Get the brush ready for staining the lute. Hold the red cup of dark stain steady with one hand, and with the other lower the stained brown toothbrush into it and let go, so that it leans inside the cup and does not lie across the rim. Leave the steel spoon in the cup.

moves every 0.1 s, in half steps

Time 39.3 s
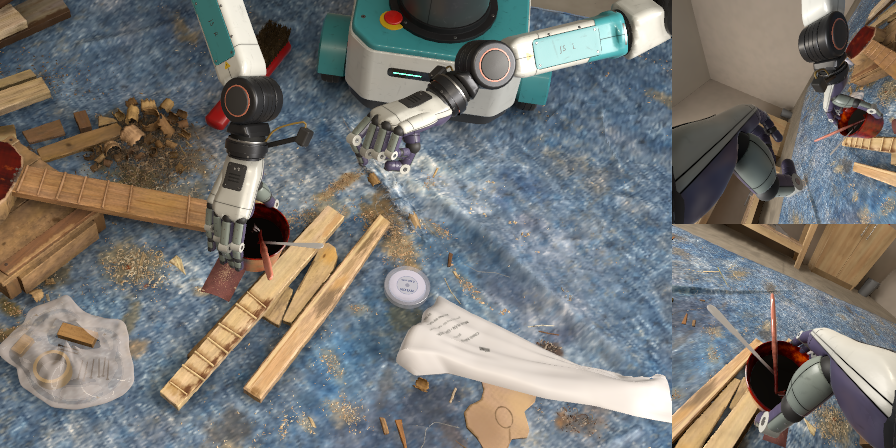C555 R484846485521597486452498412093t517493622i522610614m504602623r488602621l472601598e461758581 L530802486471576442587547518013t517475604i517430606m506464587r491468578l481468570e642767543

R435502487497536501500m501488502r502495501
R440506489497534501500
R446512491497532503500r502497501
R451518490497528503500
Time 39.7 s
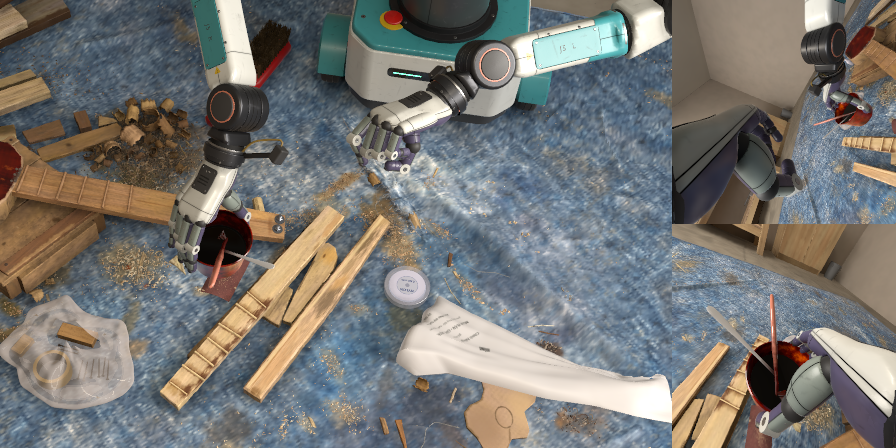C555 R471848483516597479431495428093t516494622i522610614m504603623r488602620l472601598e467762581 L530802486471576442587547518013t517475604i517430606m506464587r491468578l481468570e642767543

R457524490497522501500
R463530492499514502500r501493502
R468536496499506502500
R472540495499504502500
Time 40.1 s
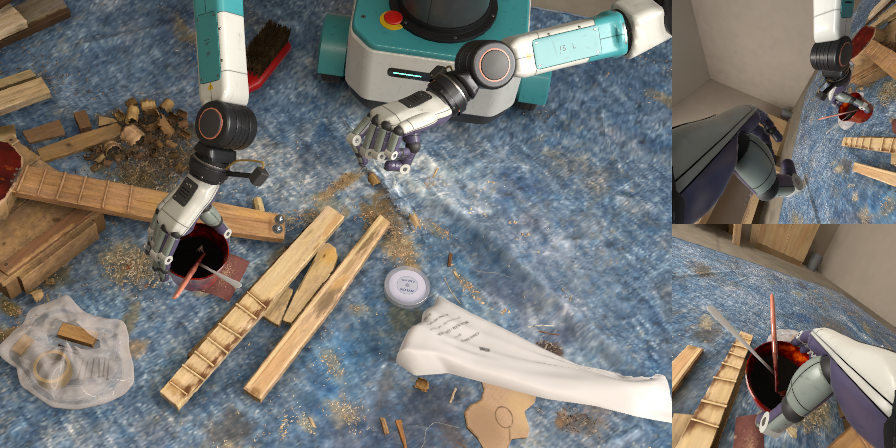C555 R462855481512596476423494436093t516494622i522610614m504603623r488603620l472601598e472765577 L530802486471576442587547518013t517475604i517430606m506464587r491468578l481468570e642767543

R478546497500504500500e521512467
R480548498498506499500e527512462
R480548498e534514460
R482546496499504502500e537514455
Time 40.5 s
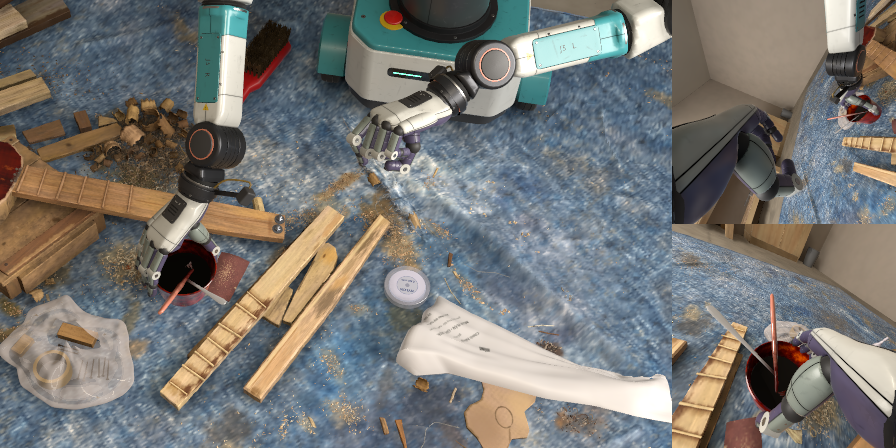C555 R457866480512596475421494439093t516494622i522610614m504603623r487603620l472601598e478768568 L530802486471576442587547518013t517475604i517430606m506464587r491468578l481468570e642767543

R486540498499504502500e534510452
R492530499e525504460
R494520498500502500500e519502466
R497516497e519500468
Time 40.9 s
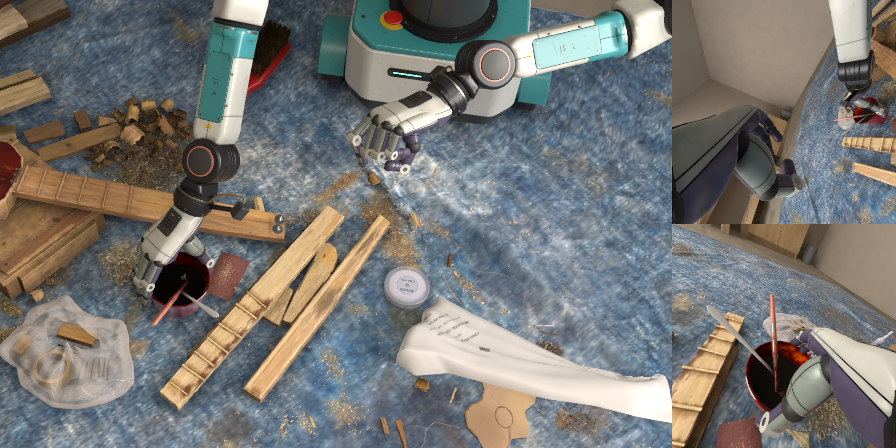C555 R455874480511596475420494440093t516494622i522610614m504603623r487603620l472601598e484769559 L530802486471576442587547518013t517475604i517430606m506464587r491468578l481468570e642767543

R497516497e519498462
R497518497e515494452
R501516498e513492454
Re507494473
